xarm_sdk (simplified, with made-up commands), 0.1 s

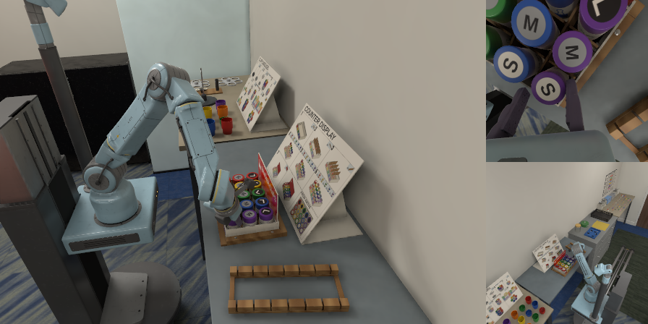R 466 -275 65, 30 28 -91, 72 -70 2, 56. Base. Camera 388 -971 694, 12 84 -52, 98 -17 -4
arm.set_servo_cartesian([466.2, -274.7, 65.2, 178.6, -24.4, 46.2])
arm.set_gripper_position(656)
base.move(0.0, 0.0, 0.0)

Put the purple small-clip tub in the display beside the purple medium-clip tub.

arm.set_servo_cartesian([466.1, -274.8, 66.3, 178.7, -24.4, 46.2])
arm.set_gripper_position(666)
